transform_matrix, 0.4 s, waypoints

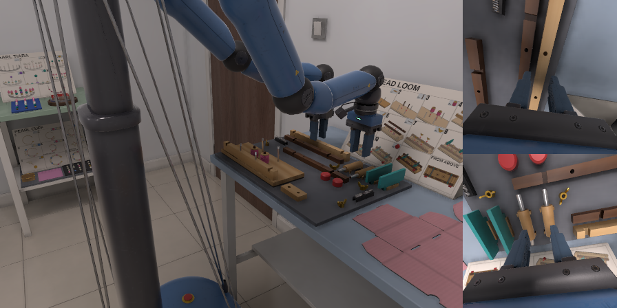R 584 -150 89, 0 0 -100, 1 100 0, 37. L 622 76 62, 0 0 -100, 100 0 0, 32. Base. Camera -270 -829 515, 46 80 -39, 86 -51 -2
right matrix: -1.000 0.007 -0.001 0.584 0.007 1.000 0.000 -0.150 0.001 0.000 -1.000 0.089; gripper: 0.037
left matrix: -0.002 1.000 -0.002 0.622 1.000 0.002 -0.001 0.076 -0.001 -0.002 -1.000 0.062; gripper: 0.032
base: 0.000 0.000 0.000

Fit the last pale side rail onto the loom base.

right matrix: -1.000 0.007 -0.001 0.584 0.007 1.000 -0.001 -0.149 0.001 -0.001 -1.000 0.089
left matrix: -0.003 1.000 -0.003 0.621 1.000 0.003 -0.003 0.075 -0.003 -0.003 -1.000 0.044
